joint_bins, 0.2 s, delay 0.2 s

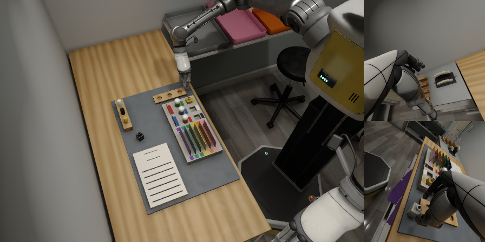R joints -25 69 5 92 112 -64 -89, 307 -599 71, 1 3 -100, 42 90 4, 27, tips 14 20 134, 16 81 135, 7 47 80, -11 44 71. L joints 72 58 -36 117 66 -102 62, 648 222 557, 0 0 -100, -100 0 0, 104, tips 9 10 133, 25 -112 135, 7 -113 135, -11 -113 131. Torso joints 868. Base. Camera 920 199 1156, -34 -46 -82, -81 59 0

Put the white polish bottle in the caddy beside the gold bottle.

128 127 127 127 128 129 128 67 128 128 128 128 127 128 128 128 128 128 128 128 128 128 128 128 128 128 128 255 128 128 128 128 128 128 128 128 128 128 128 128 128 128 128 128
